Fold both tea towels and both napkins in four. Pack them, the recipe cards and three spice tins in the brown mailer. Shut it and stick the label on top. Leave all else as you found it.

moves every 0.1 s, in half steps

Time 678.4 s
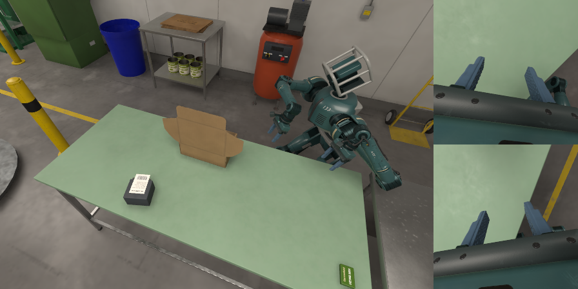C548 R586728469463593494483500599061e611685547 L647717411463593493480500598075e714718390

L524510424499476503500e548522515
L527512408499472503500e551522518
L526516400499470503500e556518521
L524518398498468505500e555504523
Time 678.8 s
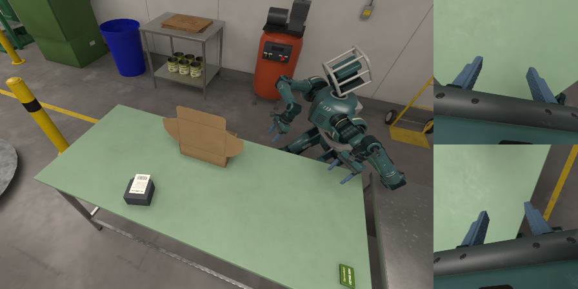C548 R586728469463593494483500599061e611685547 L652720392464592485461500592076e724722394

L522518399497468503500e557492522
L519520398497468503500e550480521
L514520400497468503500e538472516
L510522401496468506500e526478512
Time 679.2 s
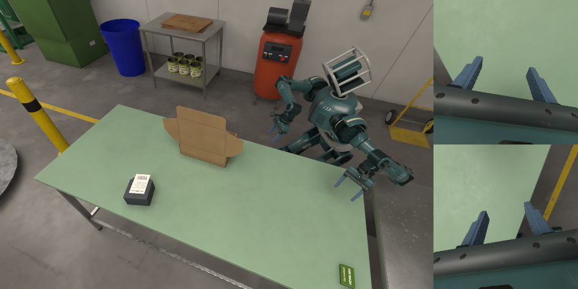C548 R586728469463593494483500599061e611685547 L656724372466591475441500581076e734719398

L504522403496468506500
L502524402498468505500
L496524404497470503500
L492526405497472503500
